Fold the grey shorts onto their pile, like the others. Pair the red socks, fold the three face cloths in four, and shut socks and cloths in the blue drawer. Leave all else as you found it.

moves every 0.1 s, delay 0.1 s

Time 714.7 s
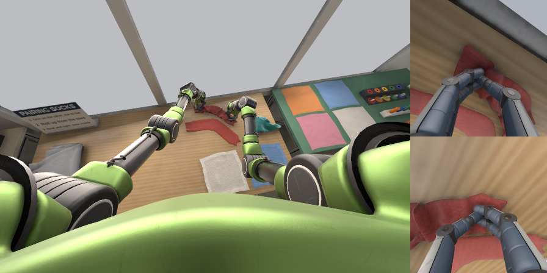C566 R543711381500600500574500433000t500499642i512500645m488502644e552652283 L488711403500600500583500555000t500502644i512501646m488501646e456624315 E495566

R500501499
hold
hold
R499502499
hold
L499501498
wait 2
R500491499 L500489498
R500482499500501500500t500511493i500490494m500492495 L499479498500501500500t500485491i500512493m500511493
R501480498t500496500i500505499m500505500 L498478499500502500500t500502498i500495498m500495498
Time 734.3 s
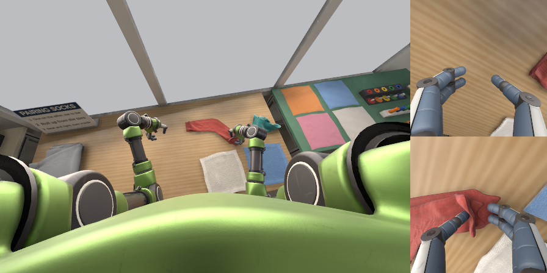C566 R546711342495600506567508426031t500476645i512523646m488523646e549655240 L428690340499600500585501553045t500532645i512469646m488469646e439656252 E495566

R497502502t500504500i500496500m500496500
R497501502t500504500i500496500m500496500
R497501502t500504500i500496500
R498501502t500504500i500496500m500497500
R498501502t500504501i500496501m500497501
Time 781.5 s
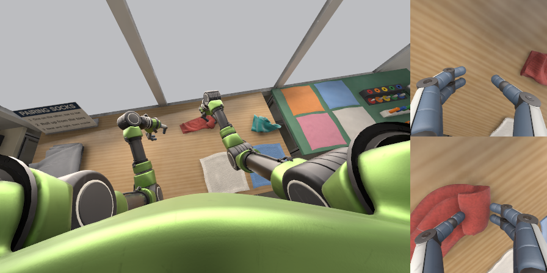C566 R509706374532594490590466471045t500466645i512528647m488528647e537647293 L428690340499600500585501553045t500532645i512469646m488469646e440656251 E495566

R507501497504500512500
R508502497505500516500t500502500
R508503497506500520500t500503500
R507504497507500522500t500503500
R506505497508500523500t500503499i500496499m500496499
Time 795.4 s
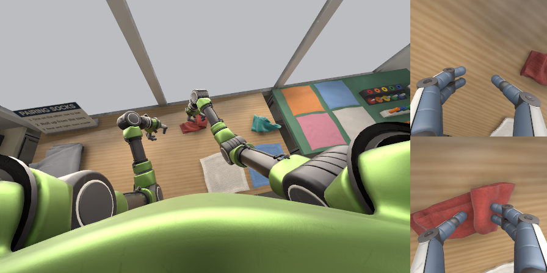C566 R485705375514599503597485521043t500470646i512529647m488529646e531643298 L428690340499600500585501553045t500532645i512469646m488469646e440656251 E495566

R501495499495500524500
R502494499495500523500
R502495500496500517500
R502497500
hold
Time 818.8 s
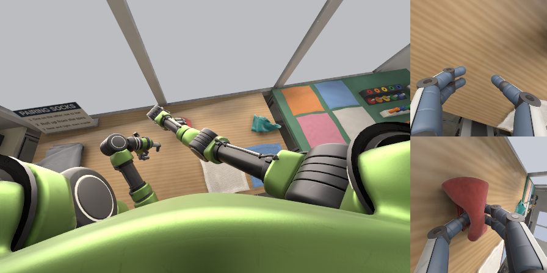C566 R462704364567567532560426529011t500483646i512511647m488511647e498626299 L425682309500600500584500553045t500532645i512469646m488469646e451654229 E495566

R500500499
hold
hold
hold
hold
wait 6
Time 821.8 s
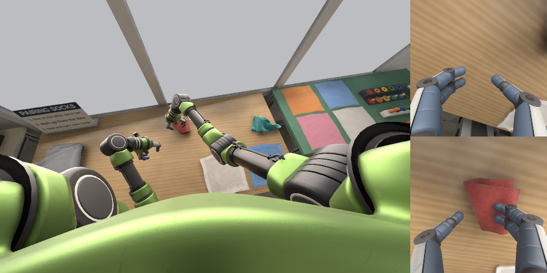C566 R451702360496600498590504543054t500464645i512535647m488535646e520639299 L425682309500600500584500553045t500532645i512469646m488469646e451654229 E495566

R499498499495500510500
hold
hold
R500499499500500501500
Ri500499499
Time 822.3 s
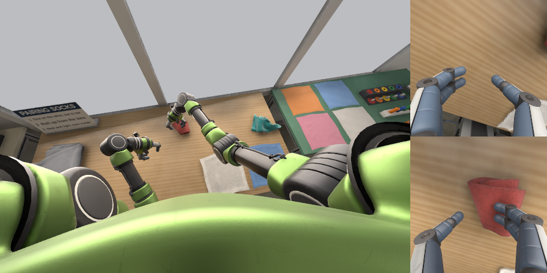C566 R451702360488599494590514542054t500464645i512535647m488535646e521639299 L425682309500600500584500553045t500532645i512469646m488469646e451654229 E495566

hold
hold
hold
R509481499500502499500t500497500i500504500m500503500
R519464500501504498500
R536458501502508495500
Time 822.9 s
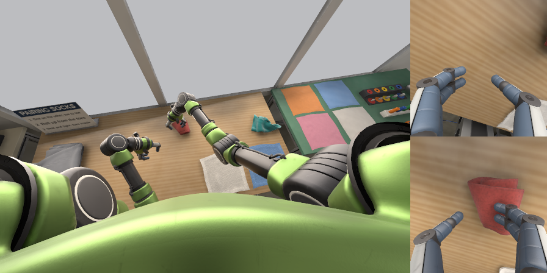C566 R453697360488599495590513541058t500462645i512537646m488537646e523641298 L425682309500600500585500553045t500532645i512469646m488469646e451654229 E495566

R550464501503511493500
R561473501503513491500
R565478501503515491500
R567485502502515493500
R568491502501515496500
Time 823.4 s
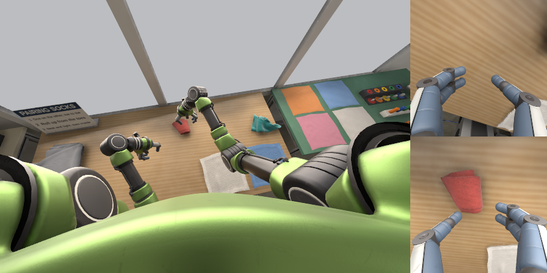C566 R475686361498600500597502525060t500461645i512538646m488538646e533647290 L425682309500600500584500553045t500532645i512469646m488469646e451654229 E495566

R569496503500515498500
R569499503500515499500
R569500503499515499500
R569500502500515499500
R569499503500515499500
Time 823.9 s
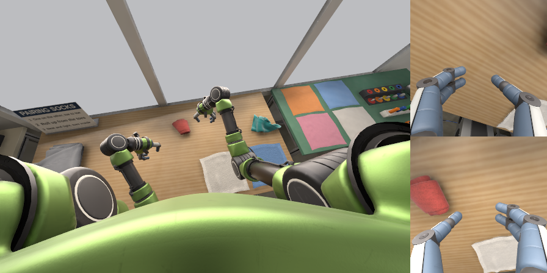C566 R500685362499600500600501506060t500461645i512538646m488538646e542651284 L425682309500600500584500553045t500532645i512469646m488469646e451654229 E495566

R569499502500515499500
R569499503500515500500
R569500503500515500500
R568500503500515500500
R568500503500515499500
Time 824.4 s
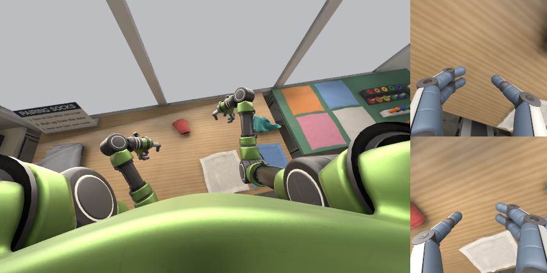C566 R528685364499600500599501485060t500461645i512538646m488538646e549653279 L425682309500600500584500553045t500532645i512469646m488469646e451654229 E495566

R568500502500515499500
R569499503500515499500
R569499503500515499500
R569499503500515499500
R569499503500515499500
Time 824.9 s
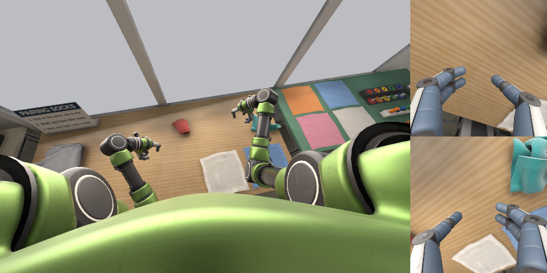C566 R558685366499600500593501462060t500461645i512538646m488538646e557653278 L425682309500600500584500553045t500532645i512469646m488469646e451654229 E495566

R569500503500515499500
R568499503500515499500
R565499503500515499500
R547499501
R526499500500506499500
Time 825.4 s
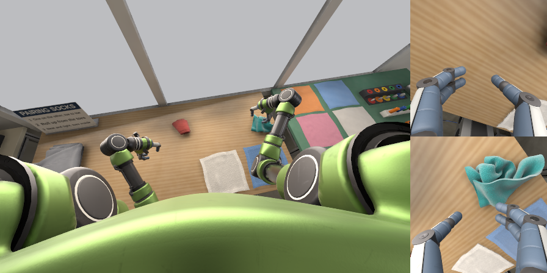C566 R583685367499600500584501445060t500461645i512538646m488538646e563652281 L425682309500600500584500553045t500532645i512469646m488469646e451654229 E495566

hold
hold
hold
hold
hold
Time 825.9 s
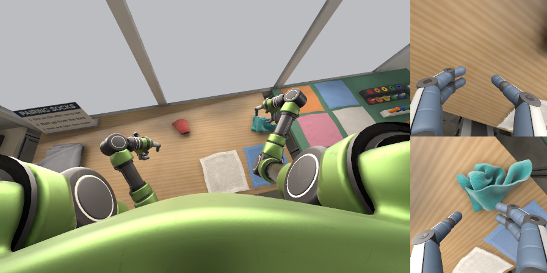C566 R587685367500600500582500443060t500461645i512538646m488538646e565651282 L425682309500600500585500553045t500532645i512469646m488469646e451654229 E495566

R499503509t500504500i500496500m500496500
R499506518500499500500t500512500i500488500m500488500
R498509526500498500500t500512500
R498510528t500511500i500488500m500488500
R498510528501498500500t500503500i500498500m500498500
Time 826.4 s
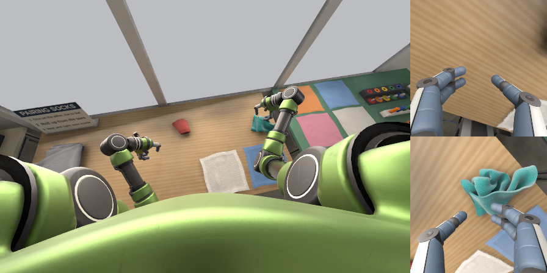C566 R587688374500600500583500444036t500473645i512527646m488526646e566649287 L425682309500600500584500553045t500532645i512469646m488469646e451654229 E495566

R498511527501498500500t500507498i500495499m500495499
R498513526501498500500t500501500i500500501m500499500
R498517524500498500500t500505499i500496500m500496499
R498521520500498500500t500500501i500498501m500499501
R498522517t500502500i500498500m500498500
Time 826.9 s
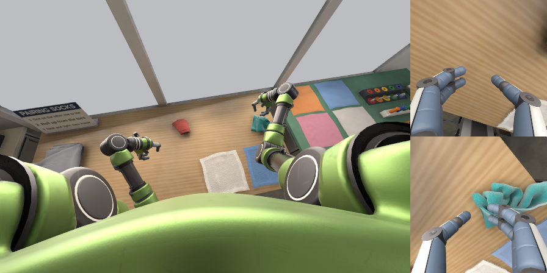C566 R586694384500600500584500446027t500478645i512523646m488522646e568645296 L425682309500600500584500553045t500532645i512469646m488469646e451654229 E495566

R498517511501499500500t500507498i500494498m500494499
R498509505t500499500i500499500m500499500
Rt500497501i500501500m500501500
Rm500503501
hold
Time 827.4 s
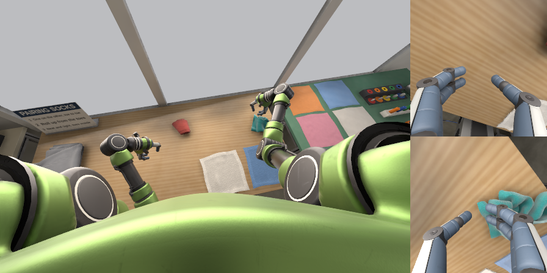C566 R586698387500600500585500447027t500478645i512521646m488521646e568644298 L425682309500600500584500553045t500532645i512469646m488469646e451654229 E495566

hold
R499502499500495500500
R499506499500491500500
R498509499500488500500
R498510498500487500500
R497511498500487500500
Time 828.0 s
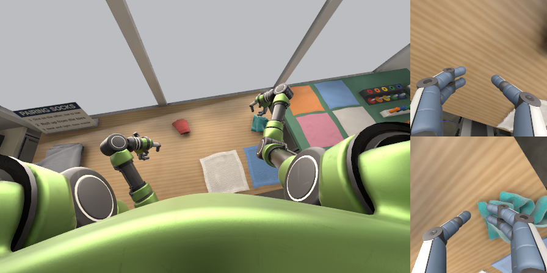C566 R585700387500600500589500455028t500477645i512522646m488522647e569643299 L425682309500600500585500553045t500532645i512469646m488469646e451654229 E495566

R498513498500486500500
R498518498500487500500
R499522498500488500500
R499518498500492500500
R499511498500495500500
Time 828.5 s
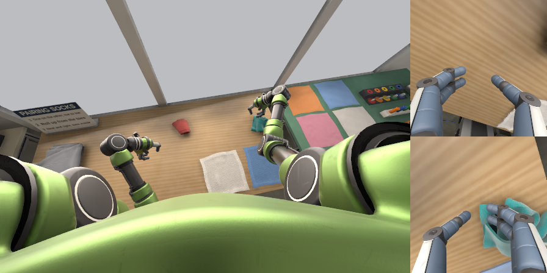C566 R585708387500600500596500472028t500477645i512522646m488522647e570641302 L425682309500600500585500553045t500532645i512469646m488469646e451654229 E495566

R500503499
hold
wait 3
R499500499
R499501499
hold
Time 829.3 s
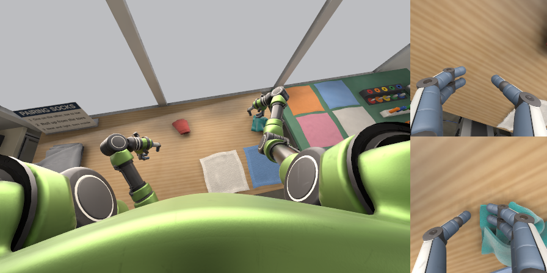C566 R585709387500600500597500475028t500477645i512522646m488522647e570641303 L425682309500600500585500553045t500532645i512469646m488469646e451654229 E495566

hold
hold
hold
R500501499
Rm500501500
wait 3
R500501499498500492500t500505500i500496500m500496500
R501503499497501485500
R501503499496500483500t500505500i500496500m500496500
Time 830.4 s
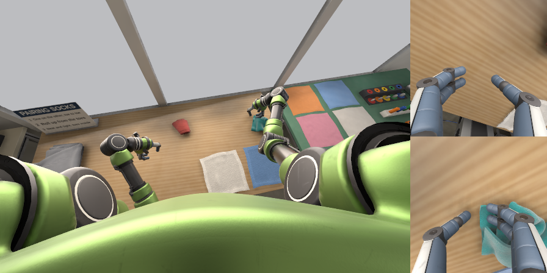C566 R585710387501600499597499475026t500478645i512521646m488521646e570641303 L425682309500600500585500553045t500532645i512469646m488469646e451654229 E495566

R501502499497500486500t500505500i500496500m500496500
R502501499498500490500t500505500i500496500m500497501
R503501498t500505500i500496500m500497501
R504500498500500500500t500505500i500496500m500496500
R504500497501500506500t500505500i500496500m500496500
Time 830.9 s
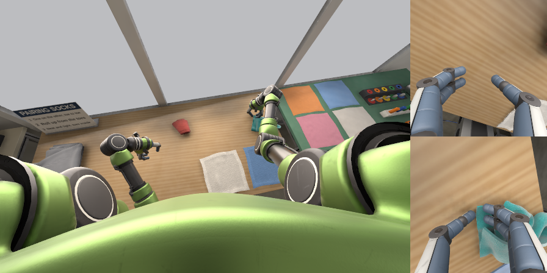C566 R586711387520598495595479475010t500487645i512515646m488514646e567641303 L425682309500600500585500553045t500532645i512469646m488469646e451654229 E495566

R505499497503500513500t500505500i500496500m500496500
R505498497505500518500t500505500i500496500m500496500
R506497497506500521500t500505499i500496500m500496500
R506498498506500519500t500506499i500496500m500496500
R505498498504500514500t500505500i500496500m500496500
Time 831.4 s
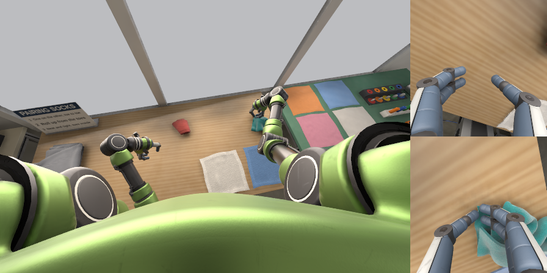C566 R587710386504600499597496475000t500493646i512510646m488509646e571641303 L425682309500600500585500553045t500532645i512469646m488469646e451654229 E495566

Rt500505500i500495500m500496500
Ri500495500m500496500
Ri500495500m500496500
Ri500494499m500495500
Rm500494500
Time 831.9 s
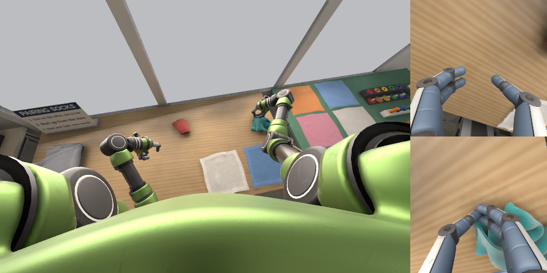C566 R588710386491600502596509475000t500496646i512505648m488505647e574639303 L425682309500600500584500553045t500532645i512469646m488469646e451654229 E495566

Rt500506497m500497498
Rt500508497i500495498m500496498
hold
Rm500496498
hold
Rt500506497
R499496499500500499500t500499498i500501498m500502499
R498492500499500498500t500486499i500512499m500513500
R497489500499501497500t500479500i500522500m500519500
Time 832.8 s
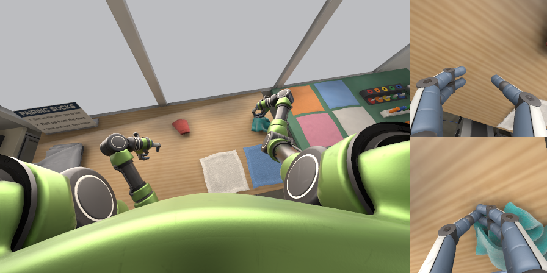C566 R588709386492600502596509475000t500496646i512505647m488506646e574640303 L425682309500600500584500553045t500532645i512469646m488469646e451654229 E495566

R497487500499501496500t500479500i500519500m500519500
R497487499m500512500
R497487500499500497500
R497487500499500497500i500502500
R496487500499500497500
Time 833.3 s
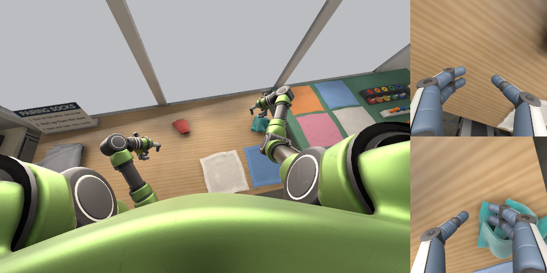C566 R587705386496600501596504474035t500473645i512525646m488525647e572641302 L425682309500600500585500553045t500532645i512469646m488469646e451654229 E495566

R496487500500500497500
R496488500
R498491500500500498500
hold
hold
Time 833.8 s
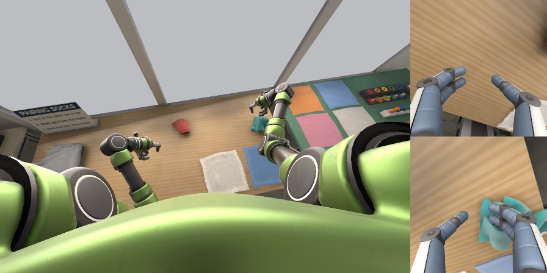C566 R586701386500600500596500474036t500473645i512525647m488526647e571641302 L425682309500600500585500553045t500532645i512469646m488469646e451654229 E495566

hold
hold
R500494494500494500500t500502500i500499500m500499500
R501489488500489500500t500506499i500496499m500496499
R502487483499485500500t500502500i500499500m500498500
R502490481499484500500t500506498i500495499m500495499
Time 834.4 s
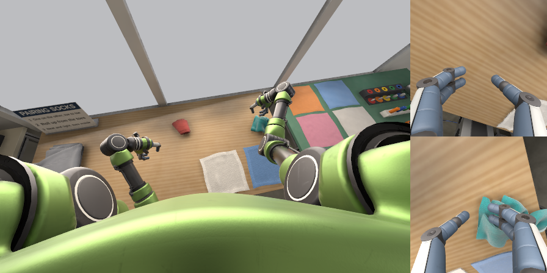C566 R587699385500600500598500480031t500476645i512524646m488524646e571641301 L425682309500600500584500553045t500532645i512469646m488469646e451654229 E495566

R503494480499483500500t500501500i500499500m500499500
R503497481500484500500t500506499i500496499m500496499
R502498486500488500500t500498501i500501501m500501501
Rt500497501
R500499496
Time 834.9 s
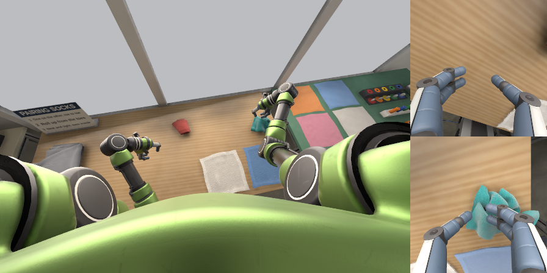C566 R588697378500600500600500501026t500479645i512522646m488522646e571643299 L425682309500600500584500553045t500532645i512469646m488469646e451654229 E495566

Rm500501500
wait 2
R499510503
R498520507
R497523508
R498520505
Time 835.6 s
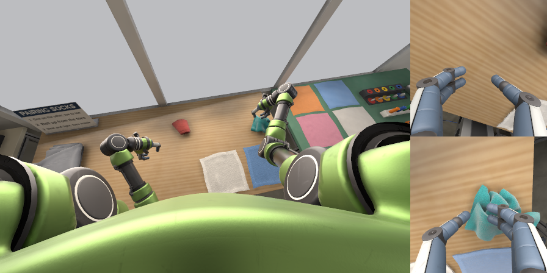C566 R588699378500600500600500502030t500476645i512523647m488523647e571642300 L425682309500600500585500553045t500532645i512469646m488469646e451654229 E495566

R499516501
R498514499
R496510497
R493506496
R490503495
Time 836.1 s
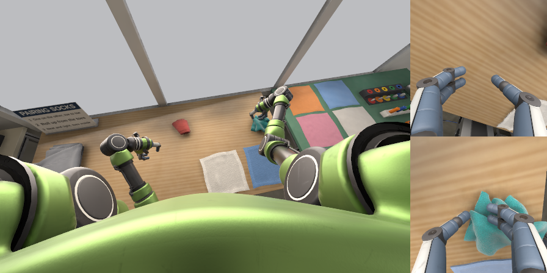C566 R587707380500600500600500502030t500476645i512523647m488523647e571641301 L425682309500600500585500553045t500532645i512469646m488469646e451654229 E495566

R489502495
R489501493
R490500492
R491499490
R492498490
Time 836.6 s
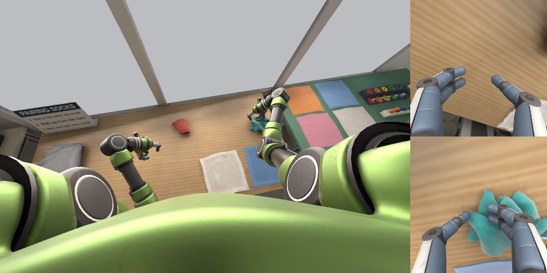C566 R583708377500600500600500502030t500476645i512523647m488523647e568644297 L425682309500600500585500553045t500532645i512469646m488469646e451654229 E495566

R494498492
hold
hold
hold
hold
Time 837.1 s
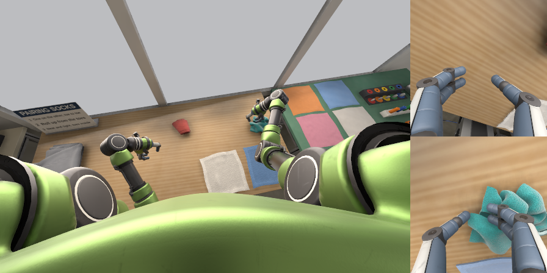C566 R581707375500600500600500502030t500476645i512523647m488523647e567645296 L425682309500600500585500553045t500532645i512469646m488469646e451654229 E495566

hold
hold
R498494499501502494500t500502500i500498500m500499500
R496490499501503488500t500506499i500495499m500495499
R493489497501504484500t500502499i500498499m500498499
R491491495500505482500t500499500i500501500m500499500
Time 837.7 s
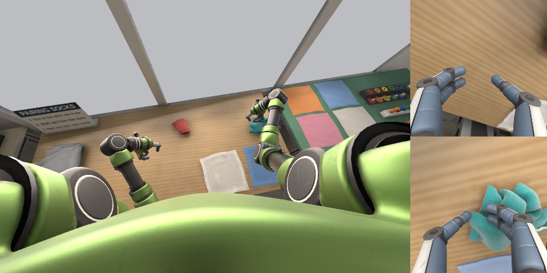C566 R580706375507600500600493500024t500479645i512520646m488521646e566646294 L425682309500600500584500553045t500532645i512469646m488469646e450654229 E495566

R490495493499506482500t500498501i500502501
R489498493499506482500
R488501492499507482500
R488502492499507482500
R489502492499507482500
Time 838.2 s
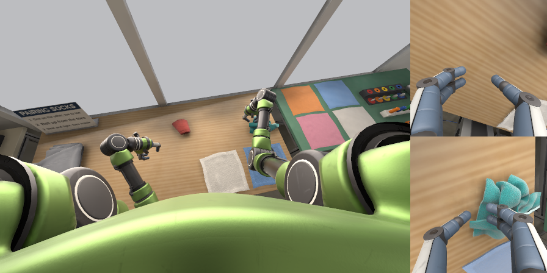C566 R577705373534594497593466492027t500478646i512522647m488521646e558650288 L425682309500600500585500553045t500532645i512469646m488469646e451654229 E495566

R490502493498506481500
R492503494498506481500
R493504495497506481500
R494504495497506482500
R495504496498505483500
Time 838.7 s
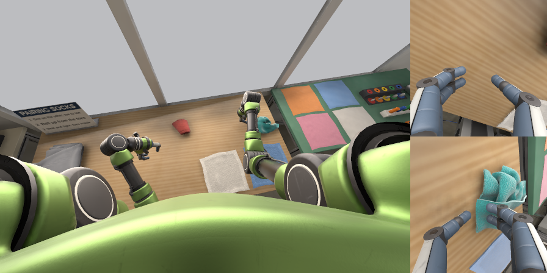C566 R574706371555583491582444486027t500478646i512522647m488521646e554651287 L425682309500600500584500553045t500532645i512469646m488469646e451654229 E495566

R497503497499503488500
hold
hold
R500499499500500499500
hold
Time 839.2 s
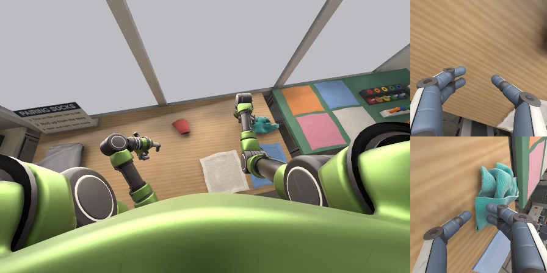C566 R574707370565575487573434484027t500478646i512522647m488521646e551650288 L425682309500600500585500553045t500532645i512469646m488469646e451654229 E495566

hold
hold
R502500508499501499500t500502499i500498499m500499500
R504501517499502498500t500506498i500494498m500496499
R505502525499503497500t500502499i500498499m500499500
R507502527499504497500t500505499i500495499m500496499
